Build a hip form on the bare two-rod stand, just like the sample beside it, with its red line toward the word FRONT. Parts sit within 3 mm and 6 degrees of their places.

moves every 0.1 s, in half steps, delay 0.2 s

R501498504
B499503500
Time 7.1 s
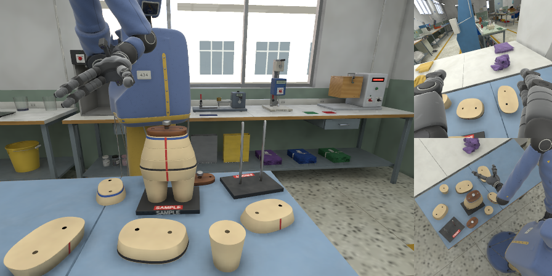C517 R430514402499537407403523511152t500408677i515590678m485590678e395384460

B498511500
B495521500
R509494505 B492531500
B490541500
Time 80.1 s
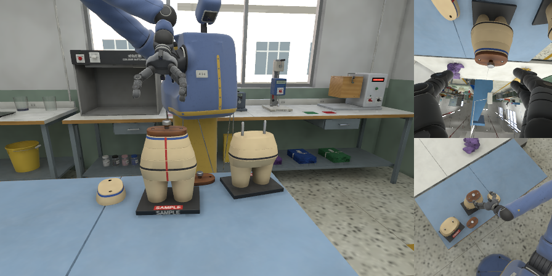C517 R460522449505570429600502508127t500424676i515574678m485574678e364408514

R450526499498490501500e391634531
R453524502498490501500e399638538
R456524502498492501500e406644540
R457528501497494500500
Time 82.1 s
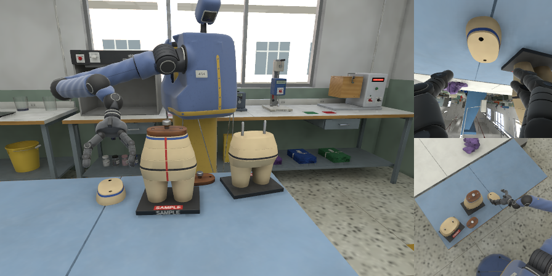C517 R413583445514570430597503522127t500424676i515574678m485574678e312527568

R504522502e494476505
hold
hold
hold
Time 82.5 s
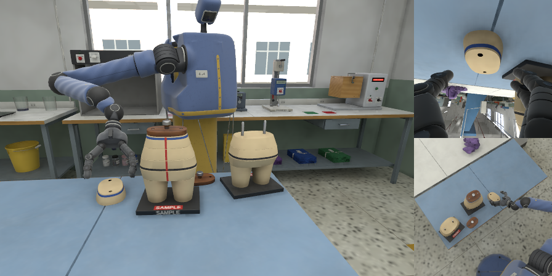C517 R413592445514570430597504522127t500424676i515574678m485574678e310520569

hold
hold
R503494500
R503494497
hold
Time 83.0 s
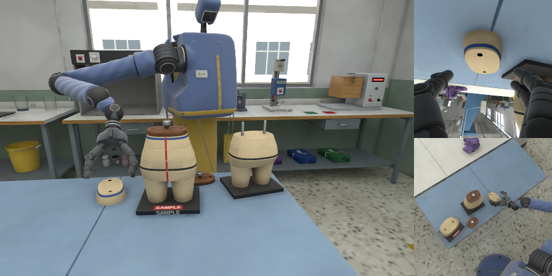C517 R413591445514569429597503523127t500424676i515574678m485574678e310521570

R501496502
hold
hold
R503514497t500509500i500492500m500491500e497474490
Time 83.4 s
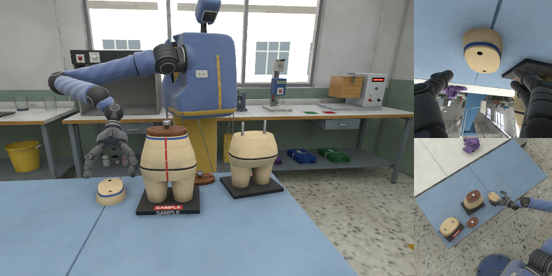C517 R413591444514569429597503523127t500424676i515574678m485574678e310520569

R503532495t500513500i500488500m500487500e496444473
R504542492i500488500m500487500e497438464
R504540492t500506500i500488500m500487500e500448464
R502530496t500504500i500488500m500487500e501464473
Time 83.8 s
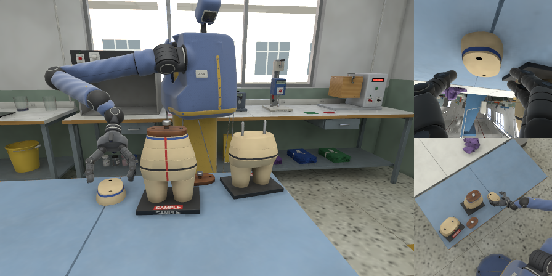C517 R414596443514570429597503522108t500434676i515565678m485564678e309513565

R502518499t500505500i500488500m500487500
R501508502t500507500i500488500m500487500
R501502502t500509500i500499500m500488500e501490494
Rt500501500i500498500m500498500
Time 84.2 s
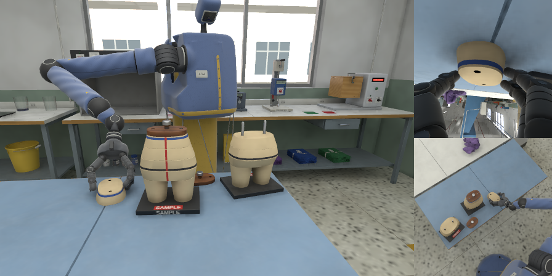C517 R414602442514569429597503522090t500439676i515553678m485550678e310505558

Rt500510500i500492499m500494499
Rt500519499i500485498m500487498
Rt500522499i500484498m500484498
Rt500525498i500481498m500481498
hold
R503494503m500481497
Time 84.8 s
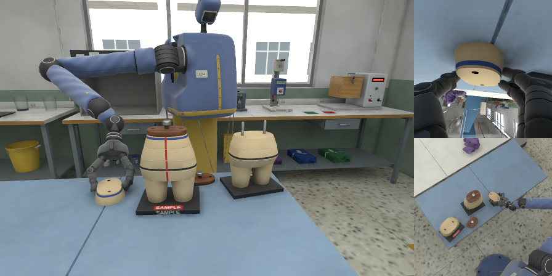C517 R414602442514569429597504523081t500443676i515548678m485545678e310503557

R503474503e496492508
R504444502e493486513
R505418503500494500500e492482525
R507400505500490500500e491488533
R509392508501486502500e490502536
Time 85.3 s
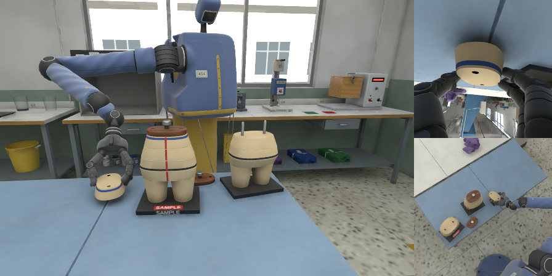C517 R414595442515569429597503523081t500443676i515548678m485545678e310502558

R512386508501482502500
R519386511500478500500
R523390515500478500500
R531390519500476500500e499506508
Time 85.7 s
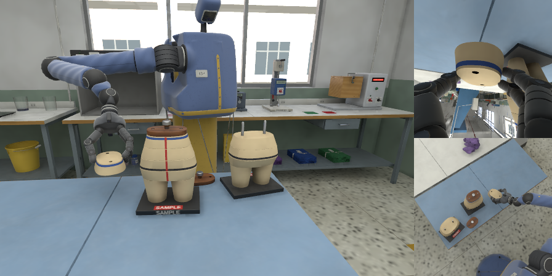C517 R416575443522569431594503533081t500443676i515548678m485545678e308501565

R539392523501474502500e502506493
R547398526501472502500e503502485
R557402529500472500500
R569414534500470500500
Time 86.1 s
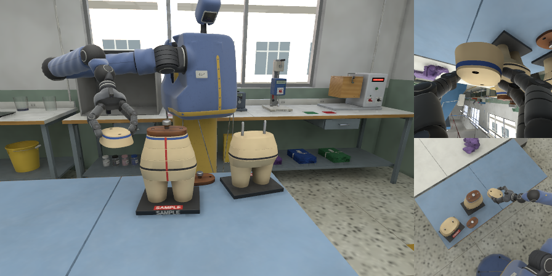C517 R423550448535569437586503552081t500443676i515548678m485545678e307502566

R576424537500468500500
R585434539500468500500
R593444538500468500500
R599456536500466500500
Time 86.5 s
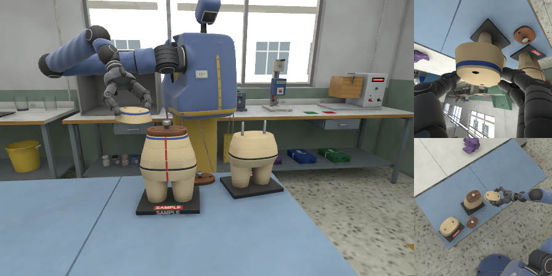C517 R438534455548569446572504569081t500443676i515548678m485545678e309498559

R603464535500466500500
R608472531502466499500
R609480527502466499500
R612486520499466498500e536458427
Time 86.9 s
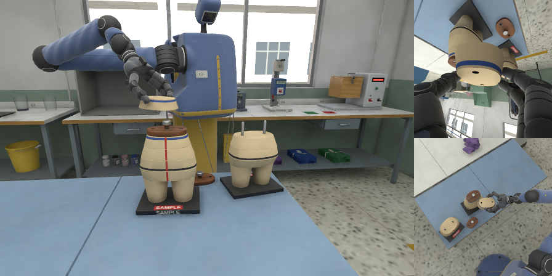C517 R459525463559570459554504584081t500443676i515548678m485545678e314490545

R612488515499466498500e545448422
R612490508500468500500e550450416
R612494502502470499500e561458413
R614496495500470497500e566464413
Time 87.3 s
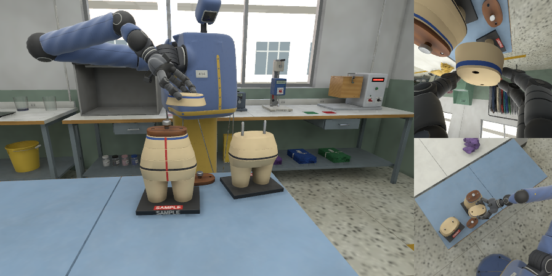C517 R483523466567570475532504595081t500443676i515548678m485545678e323478526

R613498491499472498500e576462413
R612502486499474498500
R611504485499474498500
R609510479499476498500
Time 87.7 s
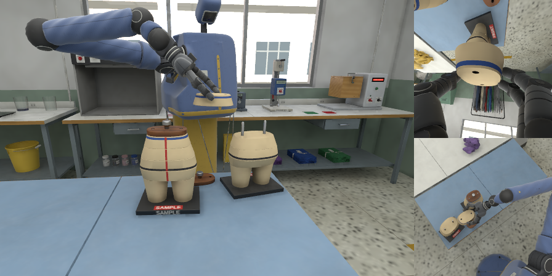C517 R507523465571570490511503599081t500443676i515548678m485545678e340468505

R606516476499480498500e590484427
R596522476499484498500e583488438
R579528480499486498500
R553532486499490498500
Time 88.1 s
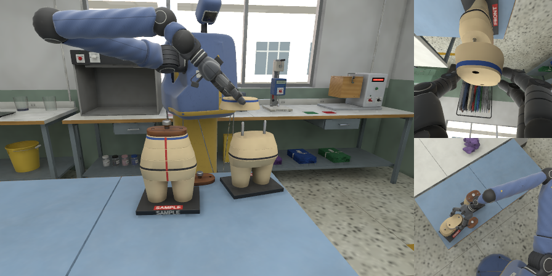C517 R530527461572570502494503600081t500443676i515548678m485545678e360463487

R531532490499494498500
R513518497
hold
R501498502
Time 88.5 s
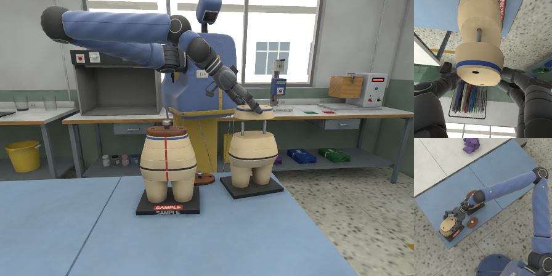C517 R540533458571570507487503599081t500443676i515548678m485545678e373464479

hold
hold
hold
hold
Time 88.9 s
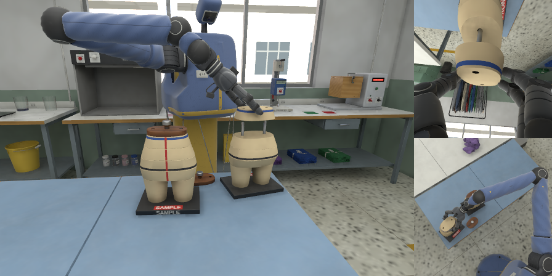C517 R541534458572569507488503599081t500443676i515548678m485545678e373464478

R498498504
hold
hold
hold
R503500503
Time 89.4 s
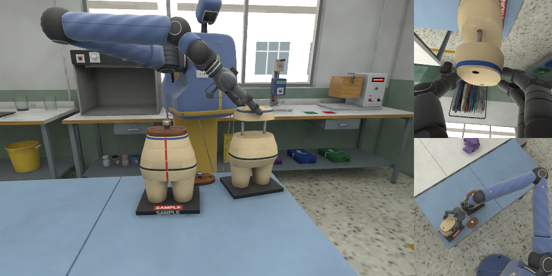C517 R540535458572569507488503599081t500443676i515548678m485545678e373464478

R503504503500498500500
R501508502
R501508502500498497500
R501506502
R501506502
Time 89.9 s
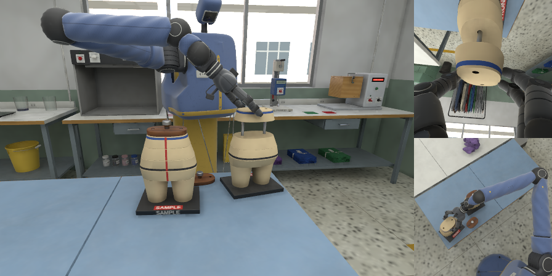C517 R540536458572569507487503599081t500443676i515548678m485545678e373465478

R503506503
R501508504
R501506504
hold
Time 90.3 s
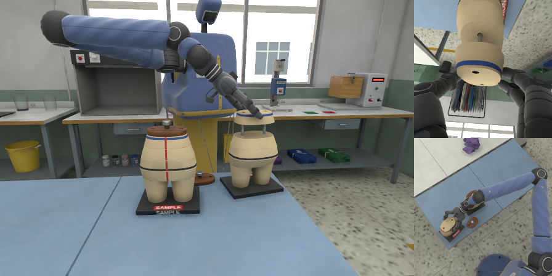C517 R540538457573568508486503599081t500443676i515548678m485545678e373467478

hold
hold
hold
R501512502
R501528502e499510498
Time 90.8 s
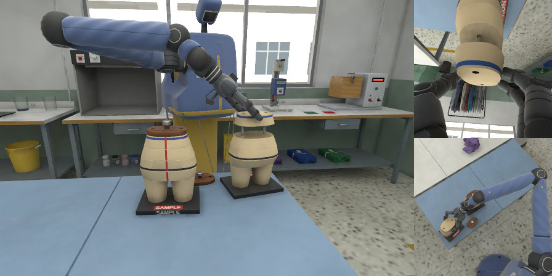C517 R540539458573568508486503599081t500443676i515548678m485545678e373468478

R500538503
R501536504
R501530504
R503520503
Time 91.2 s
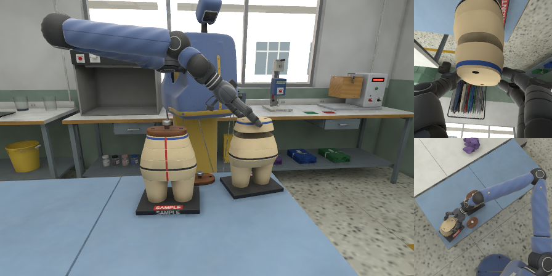C517 R540545457573568508486503599081t500443676i515548678m485545678e373469477

R501508502
hold
R501498504
hold
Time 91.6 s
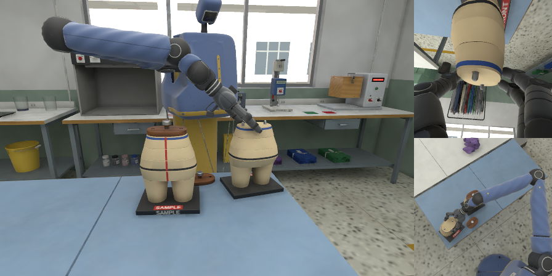C517 R541550457573568508486503599081t500443676i515548678m485545678e374472477

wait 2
Rt500512500i500490499m500490499
R501496502t500499500i500499500m500499500
Rt500499500i500501500m500501500
Rt500498500i500503500m500503500
R501496504t500497500i500504500m500504500
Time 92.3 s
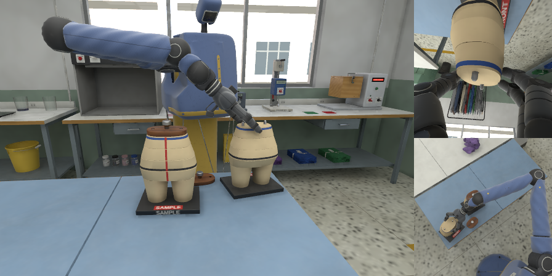C517 R540550458573568508486503599083t500442676i515548678m485545678e373472477

Rt500493500i500511500m500512500
Rt500486500i500518500m500521500
Rt500482500i500523500m500524500
Rt500487500m500519499
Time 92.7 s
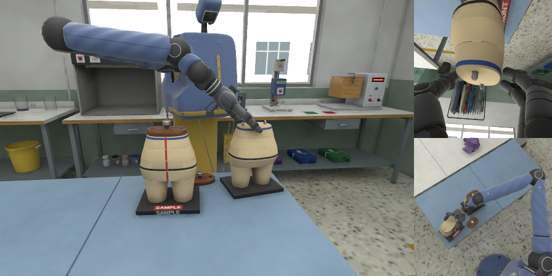C517 R540550458573568508486503599089t500439676i515552678m485549678e373472477

Ri500509499
Rt500499500
Rm500501500
R497486503t500518500i500492500m500490500
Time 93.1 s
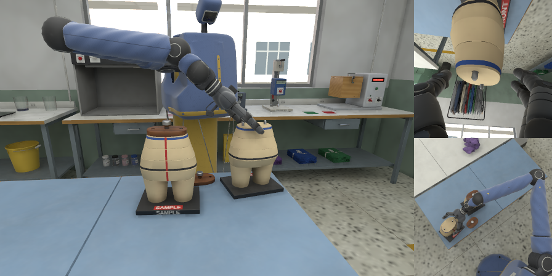C517 R540550458573568508486503599132t500420677i515575678m485575678e373472477

R486464501501502502500t500515500i500487500m500487500
R470440501501508502500i500487500m500487500
R458422503501514502500t500503500i500487500m500487500e452472536
R442422508504518502500t500502500i500487500m500487500e440474546
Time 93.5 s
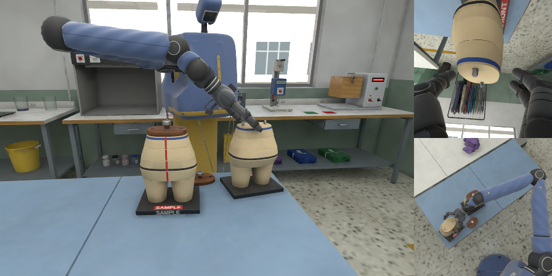C517 R539547457572569508487503599113t500433677i515569678m485569678e372471478

R425430512507524502500t500504500i500487500m500487500e424486559
R413464519510528502500t500507499i500487500m500488500e415506566
R409508524511530501500t500509500i500488500m500488500e414528569
R415544528511532501500t500510500i500489500m500489500
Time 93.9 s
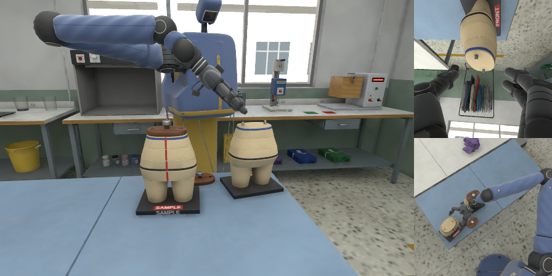C517 R526531458572569500501500600093t500437677i515553678m485553678e359466488

R420566528511534501500t500509500i500495500m500495500
R427576531511534501500t500512500i500496500m500496500
R431582530510536500500t500511500i500498500m500498500
R439586526510536500500t500504500i500495500m500495500
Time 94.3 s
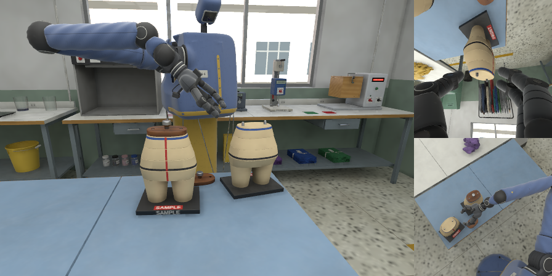C517 R507538463571570488525492596069t500449677i515540678m485540678e342473501

R449590523510534500500t500502500i500499500m500499500e464534545
R463598517510532500500t500505499i500497499m500497499
R475602510507530499500t500503500i500502500m500501500
R488600504507526499500
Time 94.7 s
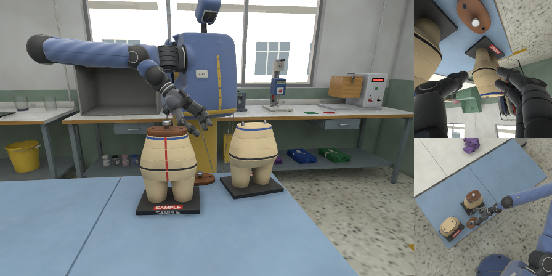C517 R495555467567571477546485587058t500457677i515537678m485537678e332482512

R500592500506520498500
R507576499503516497500
R507558499502512499500m500501500e512514483
R507534499e511506488
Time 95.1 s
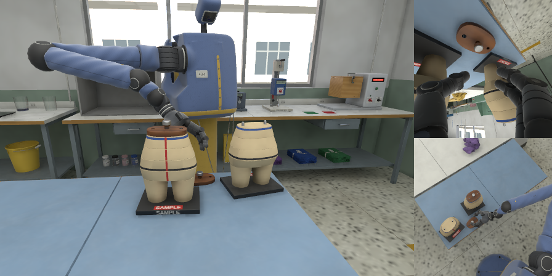C517 R490577468562572468563479574055t500460676i515538678m485537678e333489511

R506512501500502500500
hold
hold
hold
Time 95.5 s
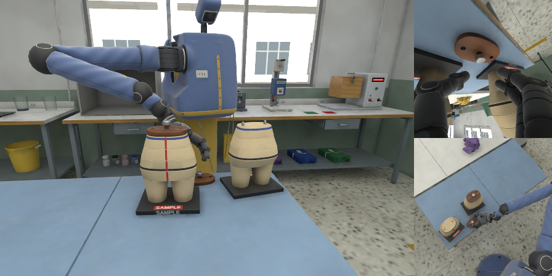C517 R491589467560572465568477570056t500460677i515539678m485538678e336491507

hold
R507516499t500504500i500496500m500496500
R510534497t500512500i500488500m500488500
R512542496t500512500
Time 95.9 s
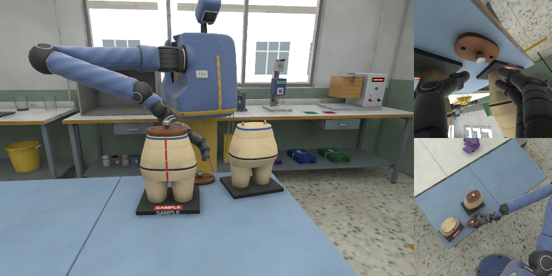C517 R491589467560572465568477569056t500460677i515539678m485538678e336491507

R510540497t500512500i500488500m500488500
R507530499t500512500i500488500m500488500
R506520501t500512500i500488500m500488500
R504510502t500502500i500499500m500499500
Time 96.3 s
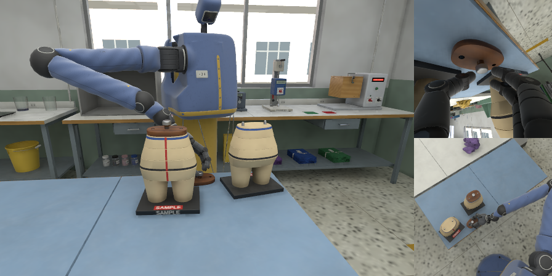C517 R493597466560572465568477569031t500473677i515527678m485526678e339495504

R503504503t500505497i500496498m500498498
Rt500511494i500490495m500495496
Rt500515493i500487495m500490496
Rt500513494
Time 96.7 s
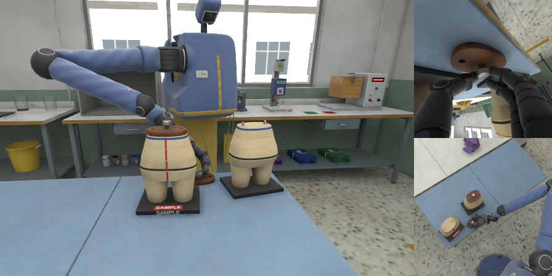C517 R494600466560572465568477569018t500480676i515522678m485519677e340496503

Rt500513495i500485495m500495499
hold
Ri500484495
R501494502m500499500
R501472502
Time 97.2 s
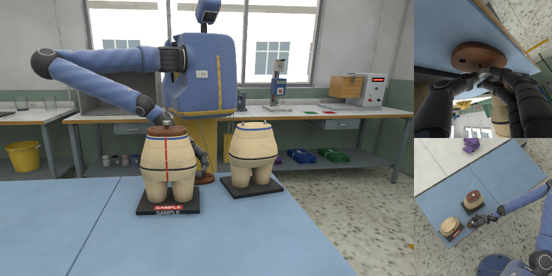C517 R494600466560572465568477569010t500483675i515522678m485509674e340496503

R503446503
R505420503t500512496i500482494m500499500e488464510
R506404501
R510394500498498501500
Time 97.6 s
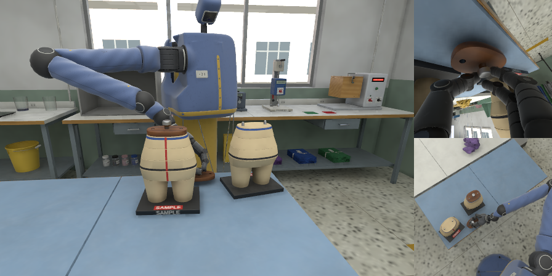C517 R494595466560572465568477569008t500484675i515522678m485508674e339495504

R512390498i500480493m500498500
R519386498501498502500e503454500
R523388497501498502500e511450491
R529390495e517450486
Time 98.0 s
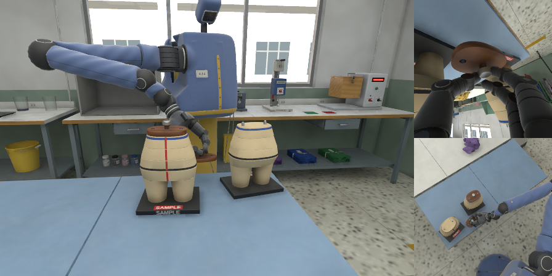C517 R495574465560572465568478570008t500485675i515522678m485507674e338486505

R533392494500498500500e519454485
R541394493500496500500e526452479
R549396491e536446471
R562406488498496501500e551444461
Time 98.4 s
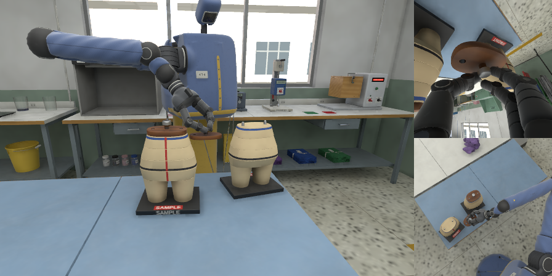C517 R501551464561572466567477571007t500484675i515522678m485505674e342475502

R572414488i500479493e560442457
R583426485500498500500e570444453
R590440484500498500500e576450451
R597460481500498500500e585464447
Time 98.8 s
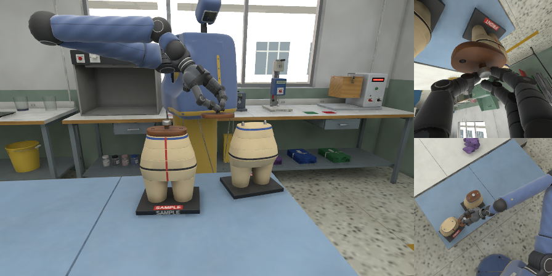C517 R513531461561572467565478573007t500484675i515522679m485505674e353462493

R600480481e588474447
R587510484e580492453
R568532489e561512461
R542542495e535522474
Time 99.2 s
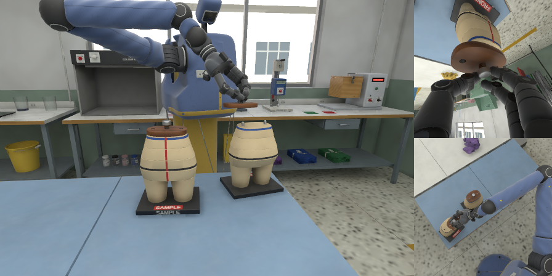C517 R534523457562572469564477574007t500484675i515522679m485505674e374452481

R519538498
R504522502
R501506504t500513496i500478492m500499500
hold
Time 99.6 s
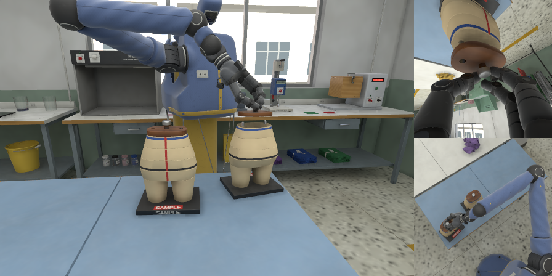C517 R544531455561572469564478574007t500484675i515522679m485505674e384454475

hold
hold
Rt500512495i500481493m500501500
R500498503503500500500t500510496i500482494m500502501
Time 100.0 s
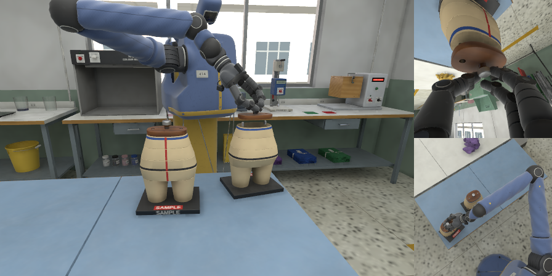C517 R544532455562572469564477574007t500484676i515522679m485505674e384455474

R498502501506500501500t500509496
R500506500508502501500i500481492
R500508500508502501500m500501500
R500506500i500481493
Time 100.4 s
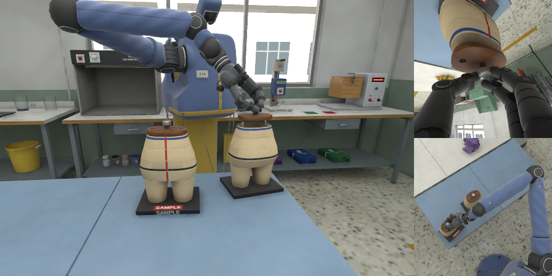C517 R544533454562573470564476573008t500484676i515522679m485506674e384455474

R500504503
R501504504t500513495i500481493m500499500
R501506504
R501508502i500480492m500498499
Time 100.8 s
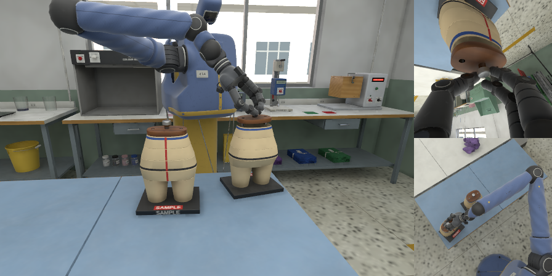C517 R543535454561574472565474572008t500483677i515521679m485507674e384456474

R501510502
R500510503
R501508504
hold
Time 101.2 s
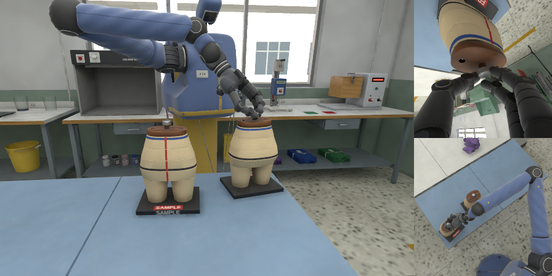C517 R544537454561574472565474572007t500483677i515521679m485505674e384458474

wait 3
Rt500511496i500481493m500500501
Rt500506498i500491497m500500501
R501496502t500499500i500500501m500500499
Rt500498500i500502500m500502499
Rt500497500i500502500m500504500
Rt500496500i500503499m500505501
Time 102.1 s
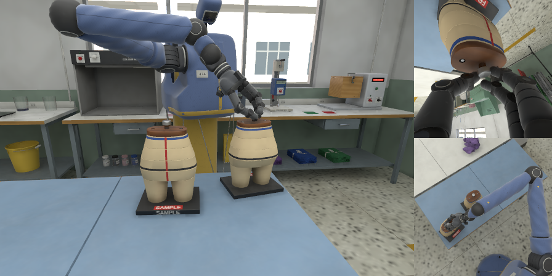C517 R543539454561574472565474572009t500482677i515523680m485505673e384459473

Rt500491500i500507499m500513502
Rt500490500i500508499m500517503
Ri500504500m500515503
Ri500500499m500510503
